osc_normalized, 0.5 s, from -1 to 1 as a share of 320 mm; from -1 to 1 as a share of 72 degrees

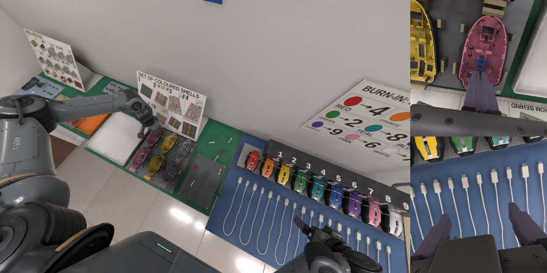R 296 -403 147, 34 0 -94, 0 -100 0, 94. L 422 445 51, 2 0 -100, 1 100 0, 1. Base. Head 25 66. Camera 214 25 795, 37 17 -91, 42 -91 0

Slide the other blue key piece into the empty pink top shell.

[0.000, 0.000, 0.000, 0.000, 0.000, 0.000, -1.00, -0.024, 0.000, -0.025, -0.001, -0.037, 0.005, 1.00, 0.000, 0.000, 0.000, 0.000, 0.000]
